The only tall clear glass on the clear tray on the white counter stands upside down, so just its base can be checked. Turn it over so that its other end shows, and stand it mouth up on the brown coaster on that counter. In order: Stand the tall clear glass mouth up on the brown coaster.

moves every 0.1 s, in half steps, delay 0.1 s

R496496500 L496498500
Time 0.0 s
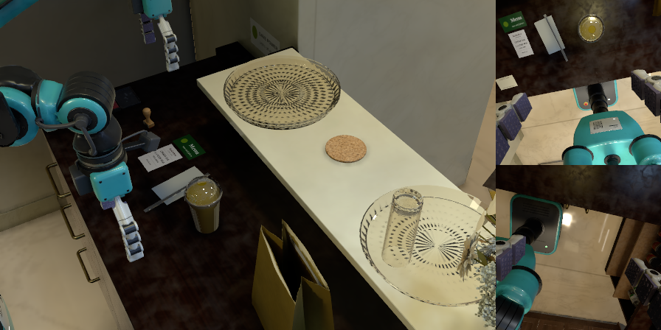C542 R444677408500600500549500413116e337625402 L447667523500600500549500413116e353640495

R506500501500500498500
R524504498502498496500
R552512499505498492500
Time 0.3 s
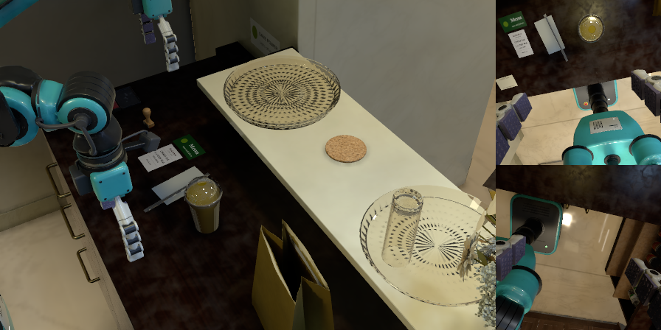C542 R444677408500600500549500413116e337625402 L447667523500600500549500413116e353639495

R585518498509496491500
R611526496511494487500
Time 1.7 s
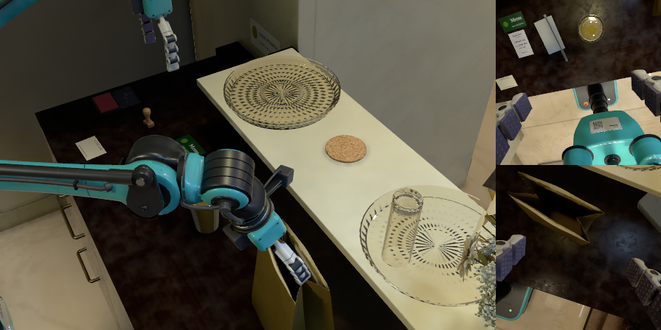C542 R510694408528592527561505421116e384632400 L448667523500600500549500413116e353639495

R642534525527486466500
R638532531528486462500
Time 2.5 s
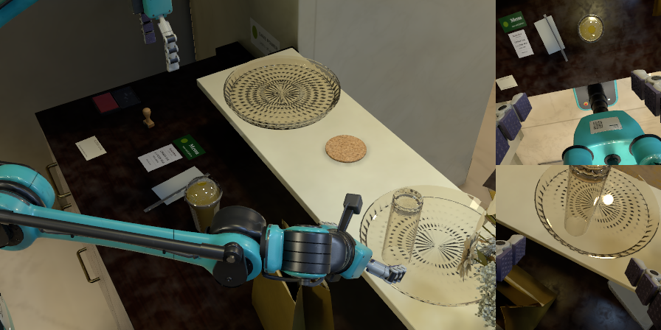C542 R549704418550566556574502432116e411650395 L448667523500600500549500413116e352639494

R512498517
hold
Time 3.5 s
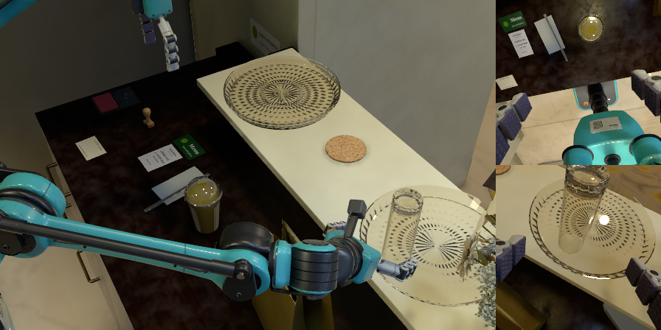C542 R553705421553558562576500435116e413653395 L448667523500600500549500413116e352639494

R494492503
hold
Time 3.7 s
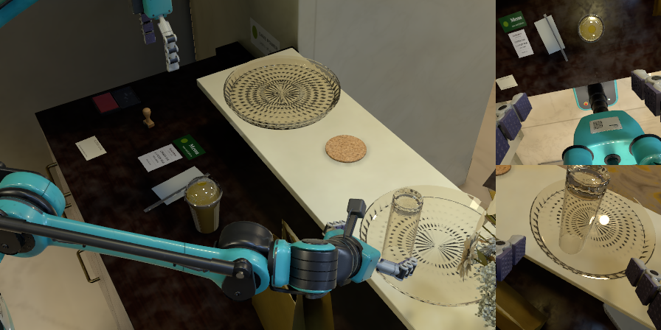C542 R553705421553558562576500435116e413652395 L448667523500600500549500413116e352639494

hold
hold
R503498508505500494500
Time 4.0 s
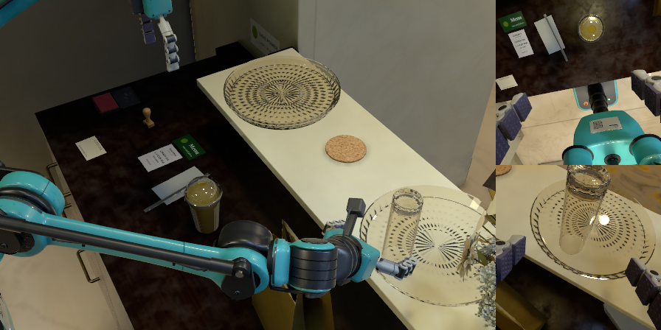C542 R553705421553558562576500435116e413652395 L448667523500600500549500413116e352639494

R508502517511500489500
R519508532520500482500
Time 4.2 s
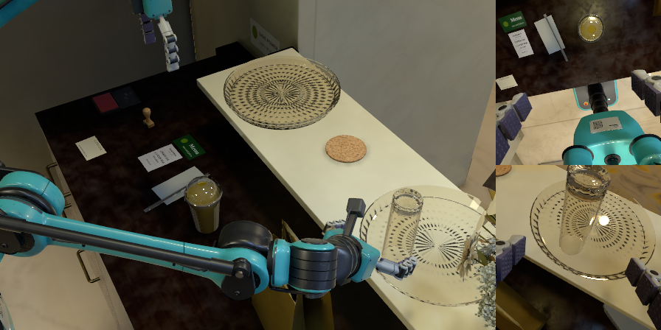C542 R553705422554557562576500435116e413652395 L448667523500600500549500413116e352639494

R526512543526500476500
R534512549533500473500
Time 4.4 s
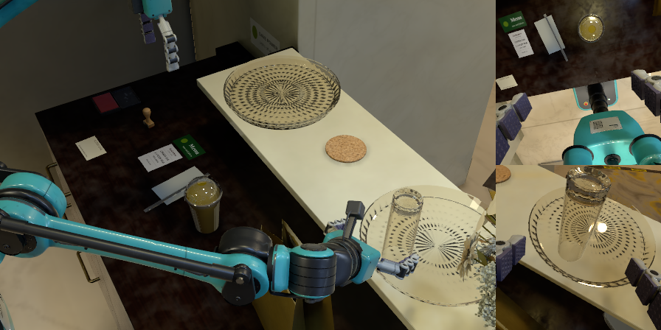C542 R555706424556551565576500435116e413653395 L447667523500600500549500413116e352639494

R535512552537500469500
R536512550537500467500
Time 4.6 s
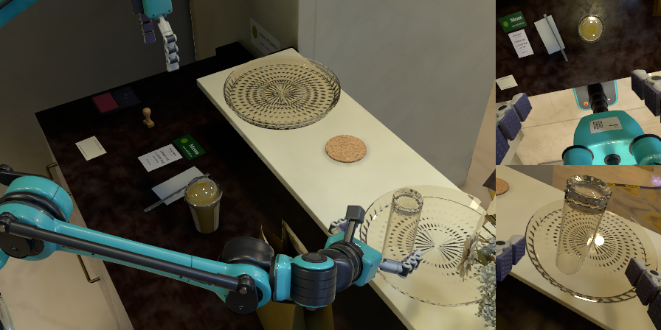C542 R557707428560541569576500435116e415655395 L448667523500600500549500413116e352639494

R534510547537500467487
R530510543537500467500
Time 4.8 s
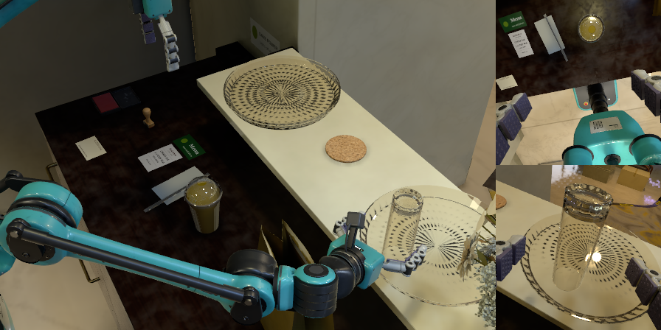C542 R560708432562529573576500435116e418658395 L448667523500600500549500413116e352639494

R528506541537500469477
R523506534530500475500
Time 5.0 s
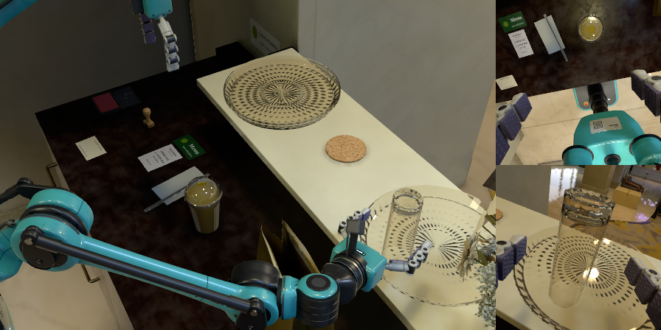C542 R563709435564516575576500435108e421663396 L448667523500600500549500413116e352639494

R517504528522500480500
R510500517
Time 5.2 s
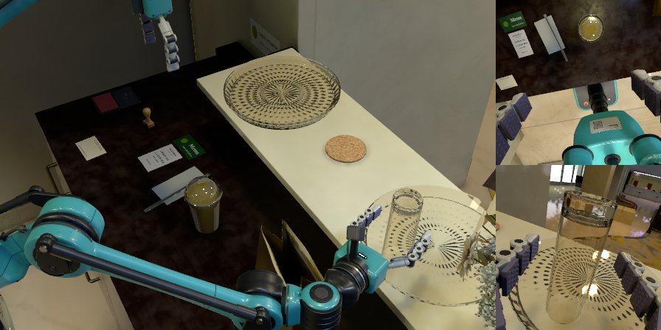C542 R565710438565506576576500435093e424667397 L448667523500600500549500413116e352639494

hold
hold
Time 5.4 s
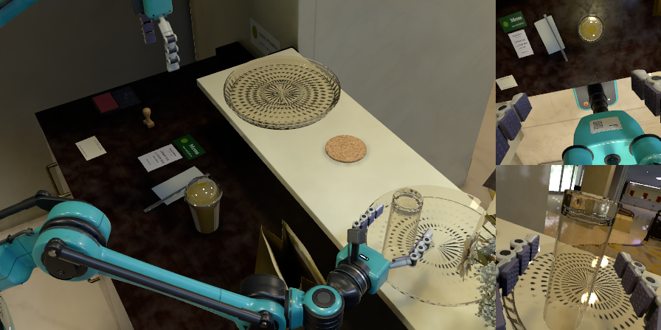C542 R566711439565501576576500435093e426671397 L448667523500600500549500413116e352639494

R496496502502500498460
R496496502500500500460
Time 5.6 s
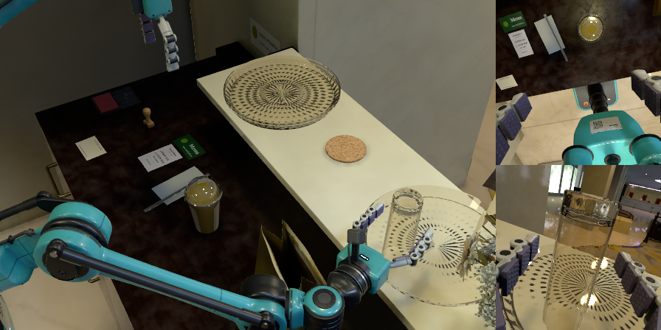C542 R566710439565500576576500435093e427671397 L447667523500600500549500413116e352639494

R498496502500500500460
R498496502500500500460
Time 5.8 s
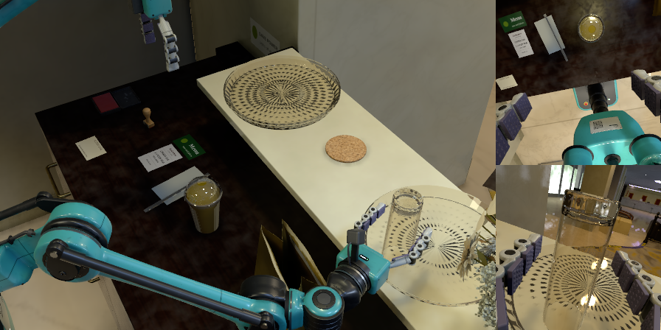C542 R566711439565500576576500435078e427671397 L448667523500600500549500413116e352639494

R496496500500500500472
R496496500
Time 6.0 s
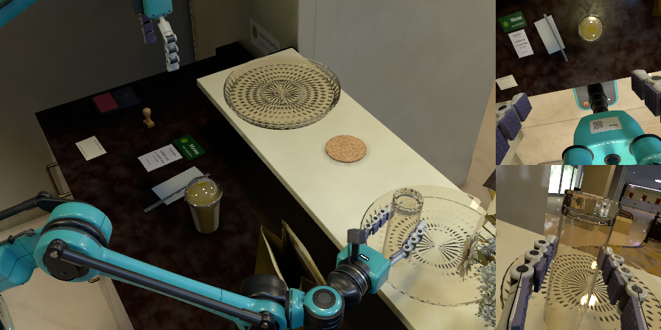C542 R567711439565500576576500435054e427671397 L448667523500600500549500413116e352639494

hold
hold
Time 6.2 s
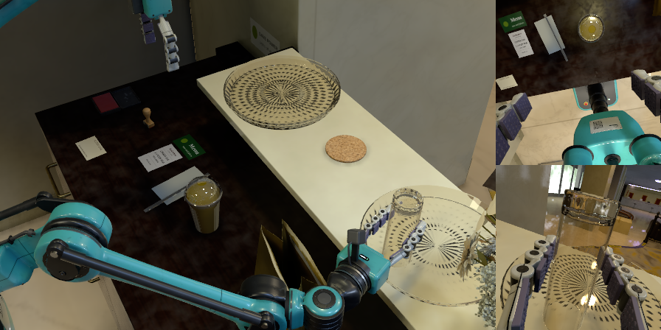C542 R566711439565500576576500435053e427671397 L448667523500600500549500413116e352639494

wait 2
R496472502
R496450502
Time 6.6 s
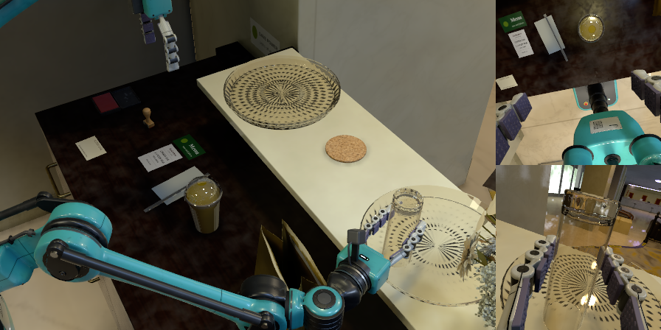C542 R566711439565500576576500435053e427671397 L448667523500600500549500413116e352639494

R496428502
R496424502
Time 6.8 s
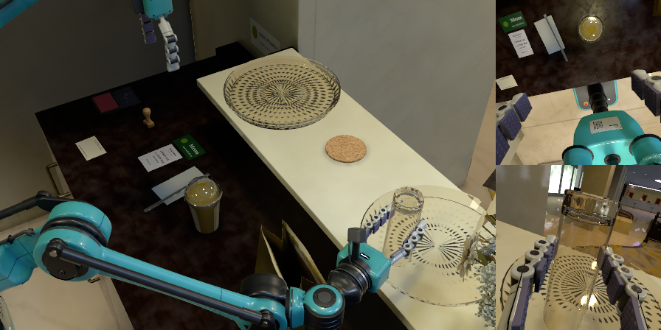C542 R567709439565501576576500435053e426670397 L448667523500600500549500413116e352639494

R496440502
hold
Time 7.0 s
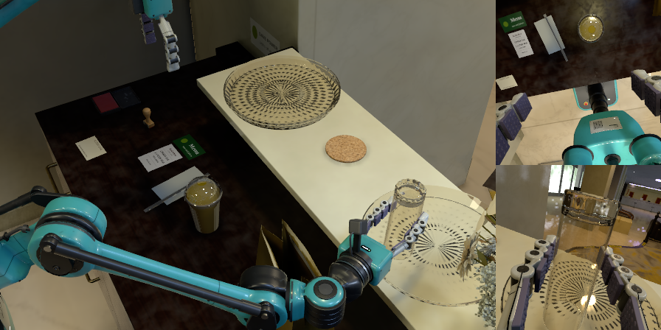C542 R567703439565501576576500435053e425668398 L448667523500600500549500413116e352639494

hold
hold
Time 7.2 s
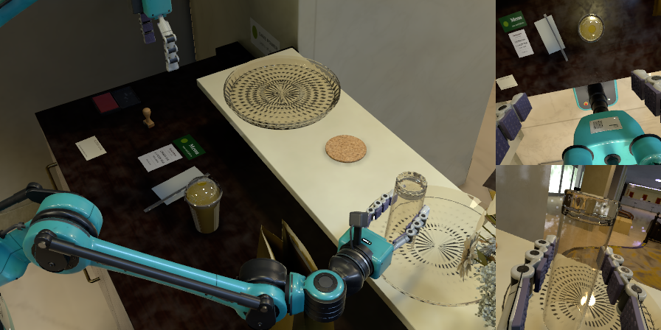C542 R566700439565501576576500435053e424666398 L447667523500600500549500413116e352639494

hold
hold
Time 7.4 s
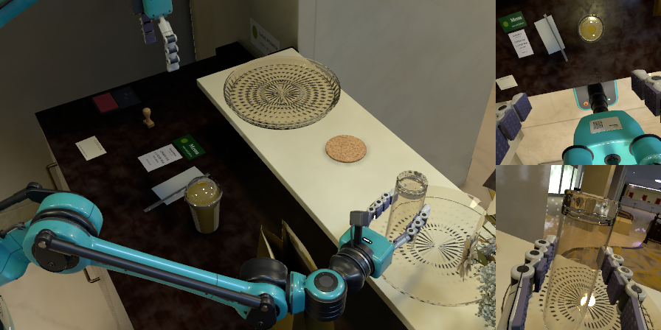C542 R567699439565500576576500435053e424666398 L448667523500600500549500413116e352639494

hold
hold
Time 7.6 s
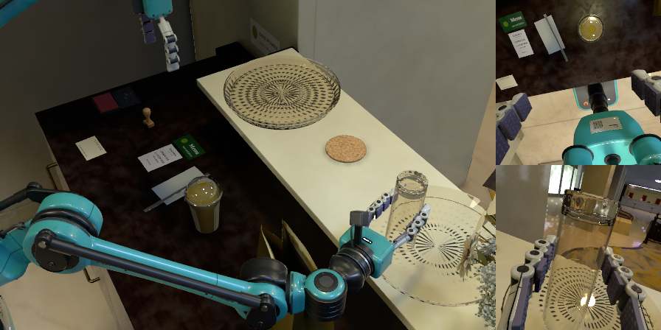C542 R567699439565500576576500435053e424666398 L448667523500600500549500413116e352639494

R496486504506500505500
R495480510513500513500
R492474519524502526500
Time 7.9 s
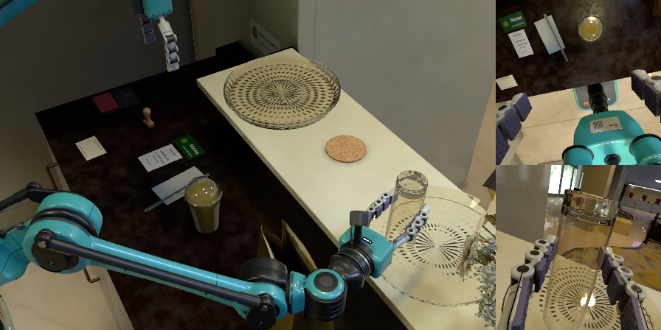C542 R567699439565500576576501435053e424666398 L448667523500600500549500413116e352639494

R489472529536502540500
R488474541547502553500
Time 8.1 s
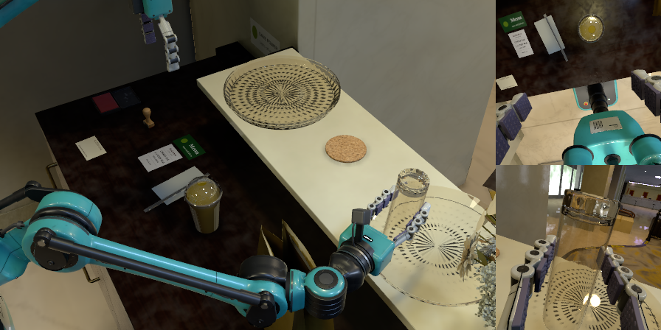C542 R567698440565500576576508435053e423665398 L448667523500600500549500413116e352639494

R485478555556502564500
R484482569562502570500
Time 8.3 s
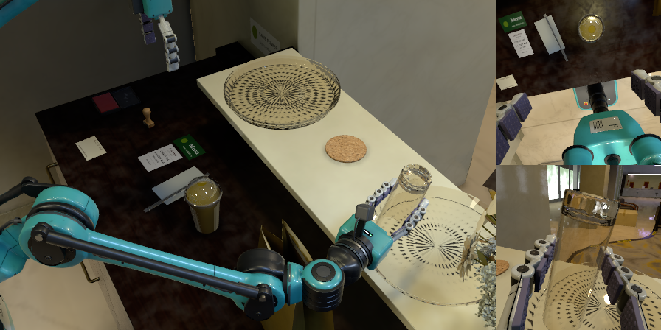C542 R566696443566500575573524436053e422664399 L448667523500600500549500413116e352639494

R480486583565502574500
R477490598567502575500
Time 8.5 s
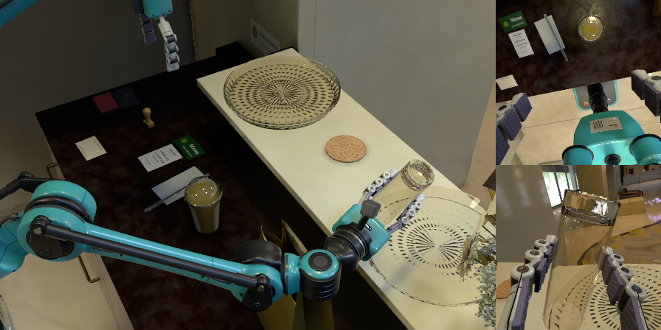C542 R565695447566500575567546441053e421662401 L448667523500600500549500413116e352639494

R476494608567502575500
R473498618567502575500
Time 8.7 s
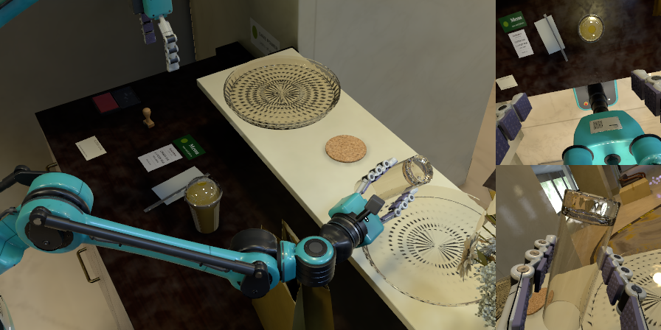C542 R564695454567500575555568451053e420661404 L448667523500600500549500413116e352639494

R472502624567502575500
R470504628567502575500
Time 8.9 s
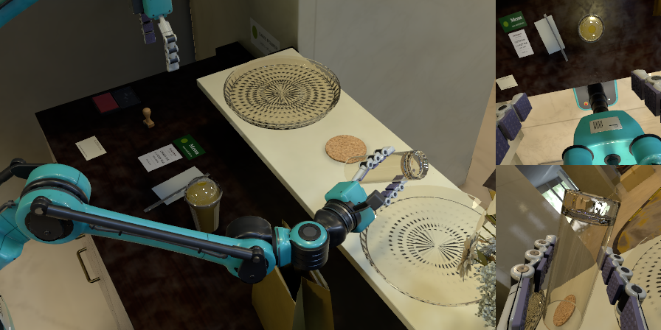C542 R562695463567500574540585464053e419660408 L448667523500600500549500413116e352639494

R470508630569504575500
R470510630569504575500
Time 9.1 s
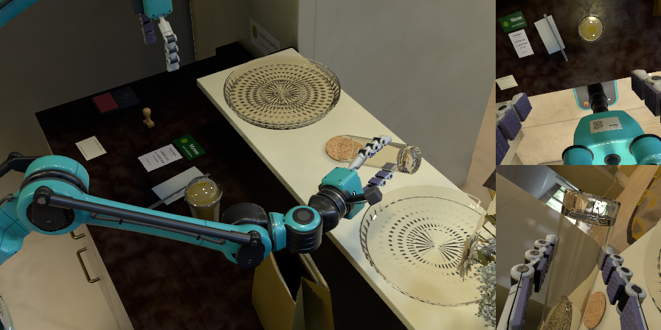C542 R561695472568500574521596480053e418659412 L448667523500600500549500413116e352639494

R472512630569504573500
R472512630569502573500
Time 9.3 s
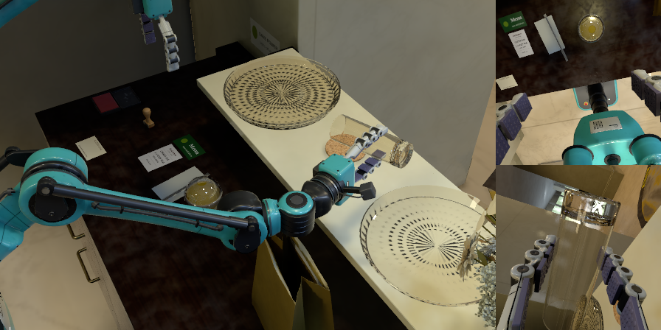C542 R559696482568500573502600498053e418659416 L448667523500600500549500413116e352639494

R472516628569502573500
R470518622571502573500
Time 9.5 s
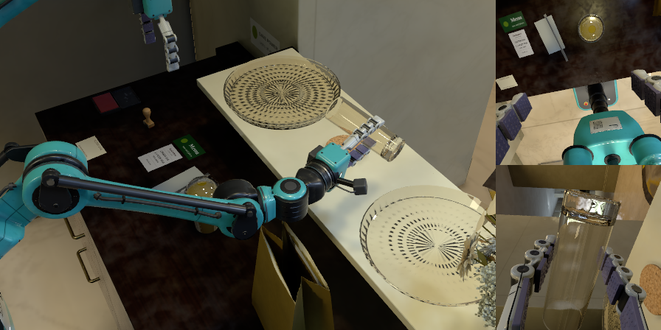C542 R557698492569500572483597516053e417659421 L448667523500600500549500413116e352639494

R473522616571502573500
R474524604571502573500
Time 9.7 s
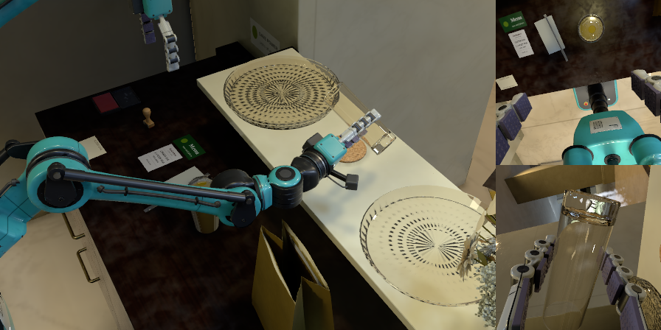C542 R555699501570500572465587534053e417661425 L448667523500600500549500413116e352639494

R477528592572502571500
R481532577570502571500
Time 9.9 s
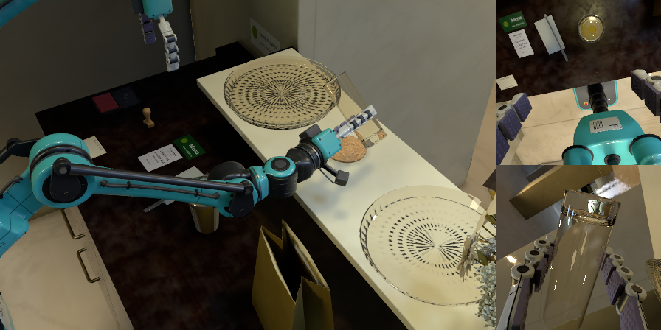C542 R554701510570500571450571549053e417662429 L448667523500600500549500413116e352639494

R484534563570502569500
R488538547564502564500
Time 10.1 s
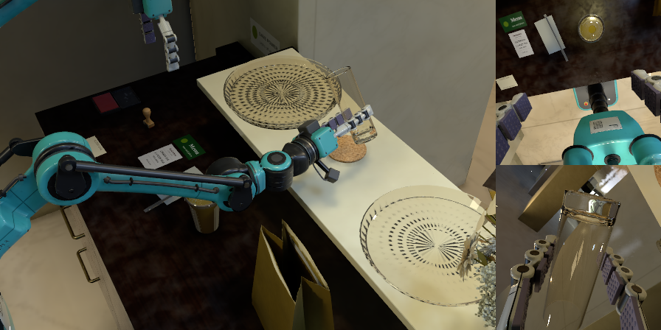C542 R552704516570500571439551561053e417665432 L448667523500600500549500413116e352639494

R488540537555502555500
R492540523540502540500
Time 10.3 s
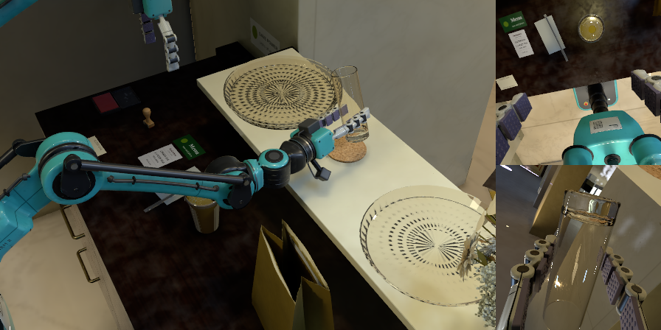C542 R551707520571500571432527568053e417667434 L448667523500600500549500413116e352639494

R493536513526500527500
R495526506515500513500
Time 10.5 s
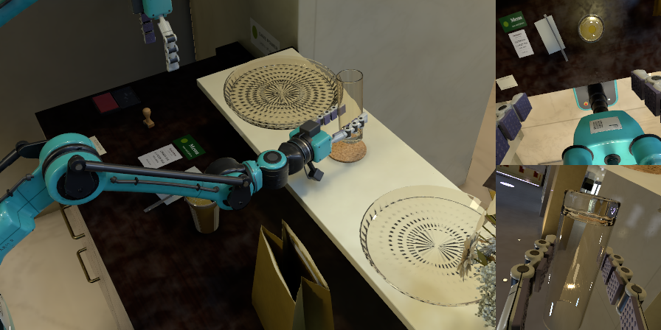C542 R551711523571500570430509571053e418669436 L448667523500600500549500413116e352639494

hold
hold
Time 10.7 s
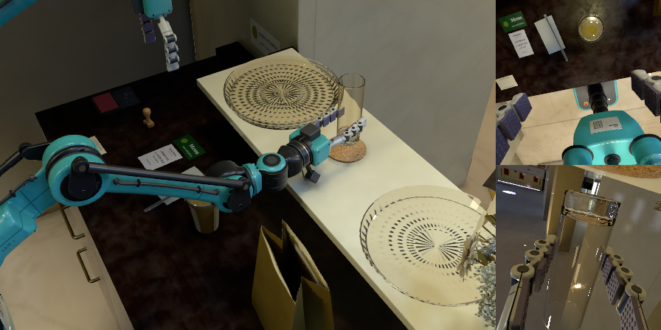C542 R551714523571500570430502571053e419670437 L448667523500600500549500413116e352639494

hold
hold
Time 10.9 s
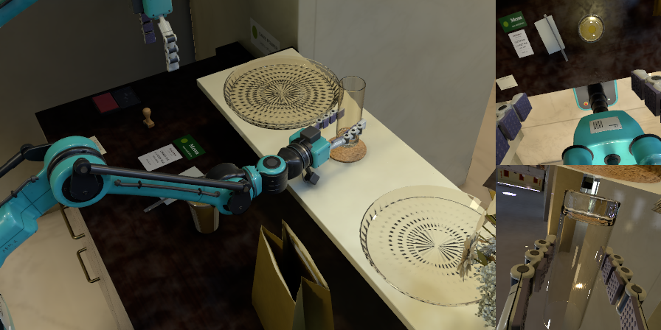C542 R551715523571500570430500571053e419671437 L448667523500600500549500413116e352639494

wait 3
R498494498
hold
hold
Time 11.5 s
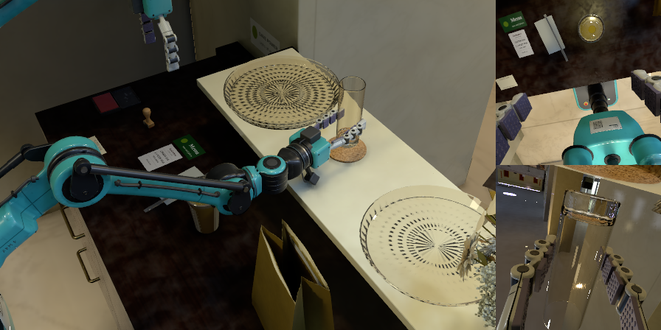C542 R551715523571500570430500571053e419671437 L448667523500600500549500413116e352639494

R496504500
R496514500
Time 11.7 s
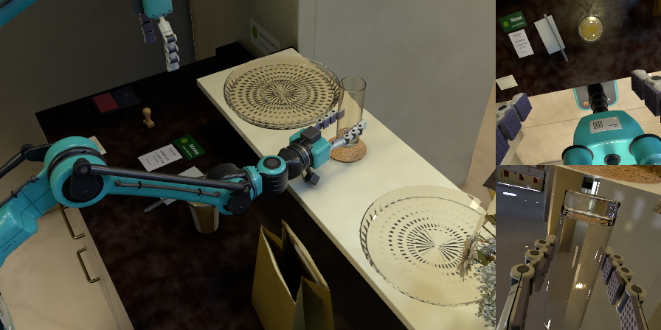C542 R551715523571500570430500571053e419671437 L448667523500600500549500413116e352639494

R496522500
R496522500
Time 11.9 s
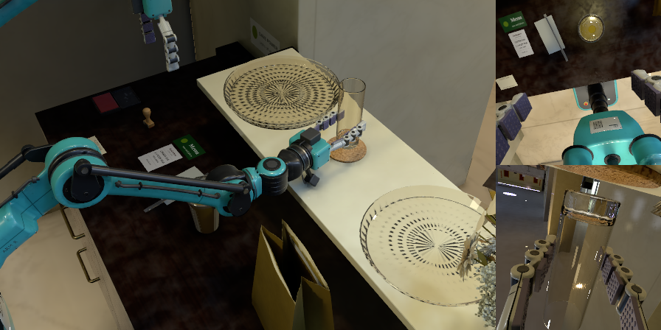C542 R551716523571500570430500571053e419672437 L447667523500600500549500413116e352639494

R496518500
R496514500
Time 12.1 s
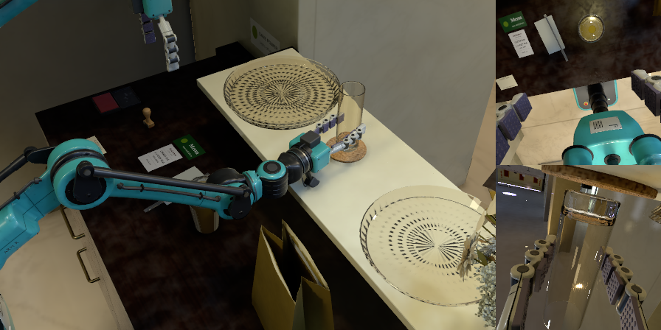C542 R551718523571500570430500571053e420673437 L448667523500600500549500413116e352639494

hold
hold
